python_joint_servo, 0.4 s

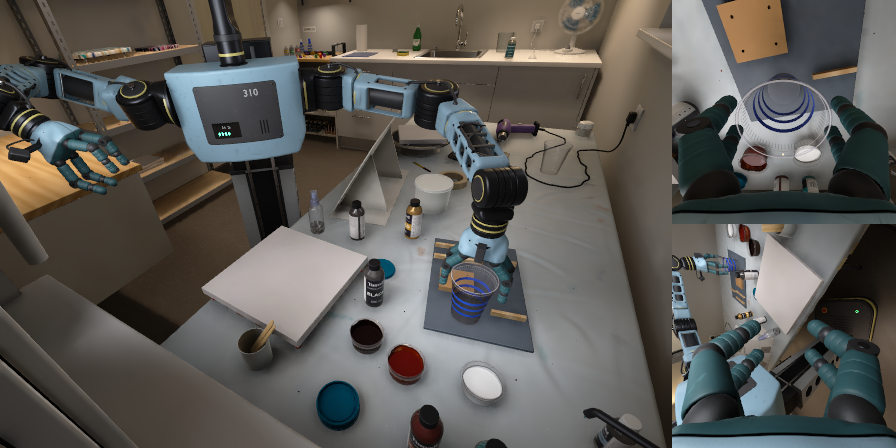R joints 63 120 -53 135 -31 70 -69, 297 -258 335, 12 69 -71, -12 -70 -70, 48, tips 18 -32 131, 19 32 131, -19 32 131, -19 -32 131. L joints 82 61 -94 68 90 -79 -121, 527 455 111, 0 0 -100, 61 79 0, 98, tips 19 57 131, 19 -57 131, -19 -57 132, -19 57 131. Torso joints 676. Base. Camera 961 136 602, -82 8 -57, 14 99 -6
right.servo_j([1.105, 2.094, -0.926, 2.354, -0.533, 1.227, -1.199])
right.gripper.move(0.048)
right.move_thumb(0.018, -0.032, 0.131)
right.move_index(0.019, 0.032, 0.131)
right.move_middle(-0.019, 0.032, 0.131)
right.move_ring(-0.019, -0.032, 0.131)
left.servo_j([1.435, 1.064, -1.638, 1.180, 1.579, -1.372, -2.111])
left.gripper.move(0.098)
left.move_thumb(0.019, 0.057, 0.131)
left.move_index(0.019, -0.057, 0.131)
left.move_middle(-0.019, -0.057, 0.132)
left.move_ring(-0.019, 0.057, 0.131)
torso.move(0.676)
base.move(0.000, 0.000, 0.000)

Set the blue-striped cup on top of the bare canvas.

right.move_ring(-0.019, -0.033, 0.131)
left.servo_j([1.426, 1.062, -1.639, 1.178, 1.578, -1.361, -2.110])
left.gripper.move(0.093)
left.move_thumb(0.019, 0.053, 0.131)
left.move_index(0.019, -0.053, 0.131)
left.move_middle(-0.019, -0.053, 0.132)
left.move_ring(-0.019, 0.052, 0.131)
